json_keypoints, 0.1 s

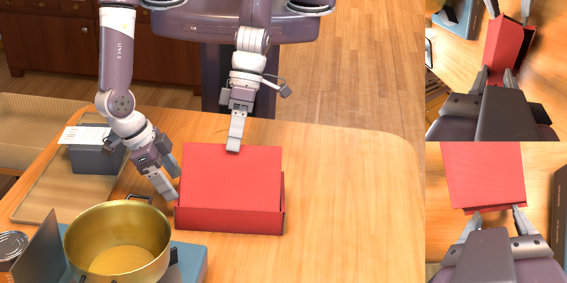R 515 -87 72, -2 47 -88, 100 6 1, 70. L 472 38 155, 50 -12 -86, -86 -9 -49, 38. Base. Camera 1401 120 789, -82 -11 -56, -13 99 -1
{"right": {"points": [517.6, -143.9, 177.8, 469.9, -89.8, 71.9, 559.7, -84.4, 72.4]}, "left": {"points": [411.4, 52.2, 257.3, 446.6, 35.1, 140.2, 496.7, 40.2, 168.9]}, "base": [0.0, 0.0, 0.000]}

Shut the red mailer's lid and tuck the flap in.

{"right": {"points": [517.4, -141.6, 171.7, 468.2, -88.3, 66.1, 558.3, -82.9, 65.3]}, "left": {"points": [403.4, 53.1, 232.7, 443.1, 35.7, 117.2, 491.9, 40.6, 147.6]}, "base": [0.1, 0.0, 0.000]}
